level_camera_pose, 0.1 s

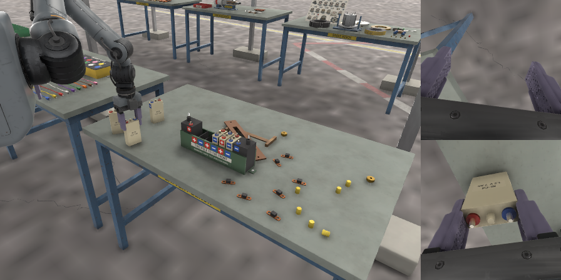R -308 567 1051, 0 100 0, 74 0 67, 58. L -769 512 1175, 0 100 0, -91 0 -40, 94. Base. Camera 660, 0 52 85, 100 -1 0
R423642513500600500574500567058 L308628544500600500409500460094 B500500500

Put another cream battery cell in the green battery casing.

R428635512500600500574500568048
